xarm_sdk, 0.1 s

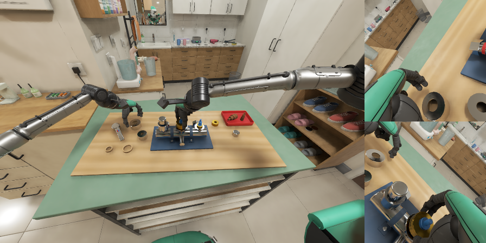R 512 -99 977, 0 1 -100, 99 11 0, 42, tips 15 18 124, 23 75 125, 6 75 125, -10 43 55, -22 41 51. L 628 124 929, 0 -1 -100, -81 58 0, 75, tips 15 -2 124, 24 -91 125, 6 -91 125, -10 -40 66, -21 -39 60. Base. Head -11 36. Camera 128 -18 1333, 73 -16 -67, -19 -98 2
right.set_servo_cartesian([511.7, -98.9, 977.4, 180.0, -0.3, 96.6])
right.set_gripper_position(368)
right.move_thumb(15.2, 18.4, 124.2)
right.move_index(23.4, 75.3, 125.4)
right.move_middle(6.3, 74.8, 125.4)
right.move_ring(-9.8, 43.3, 55.5)
right.move_little(-21.9, 41.5, 50.7)
left.set_servo_cartesian([628.4, 123.8, 928.8, -179.8, -0.3, -125.8])
left.set_gripper_position(661)
left.move_thumb(15.2, -1.7, 124.2)
left.move_index(23.7, -91.5, 125.4)
left.move_middle(6.2, -91.4, 125.4)
left.move_ring(-9.9, -40.4, 65.8)
left.move_little(-21.0, -38.9, 59.7)
base.move(0.0, 0.0, 0.0)
head.move(-11.3, 36.4)

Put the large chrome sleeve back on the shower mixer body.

right.set_servo_cartesian([512.2, -98.0, 978.0, 179.6, 0.0, 66.5])
right.set_gripper_position(236)
right.move_thumb(16.9, 35.5, 121.0)
right.move_index(22.2, 64.8, 123.4)
right.move_middle(6.1, 66.0, 123.0)
right.move_ring(-9.9, 42.7, 55.6)
right.move_little(-21.5, 41.5, 50.7)
left.set_servo_cartesian([628.3, 124.5, 929.2, -179.7, -0.4, -125.8])
left.set_gripper_position(662)
left.move_thumb(14.6, -1.4, 124.6)
left.move_index(24.0, -91.6, 125.7)
left.move_middle(6.1, -92.1, 124.8)
left.move_ring(-9.9, -40.5, 65.7)
left.move_little(-20.7, -38.8, 59.8)
